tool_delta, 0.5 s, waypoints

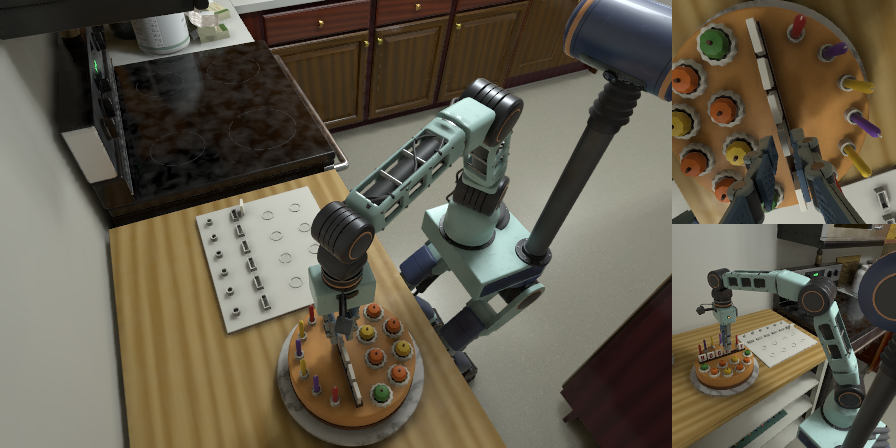R 15 743 396, 1 100 0, -96 0 -28, 17. Base. Camera 1759, 1 75 66, 100 -1 0

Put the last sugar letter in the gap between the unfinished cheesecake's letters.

R413524449500500502511 B500500500
